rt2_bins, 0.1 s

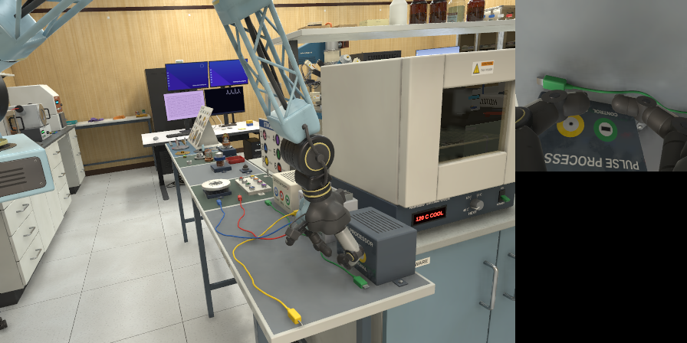R 654 -367 891, 28 0 -96, 9 100 3, 24, tips 0 -25 157, 30 124 157, 0 22 160, -30 124 157. Camera 100 -828 1308, 59 76 -27, 78 -62 -8

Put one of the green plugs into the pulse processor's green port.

0 132 127 128 129 127 127 214 128 128 128 128 128 128 128 128 128 128 128 128
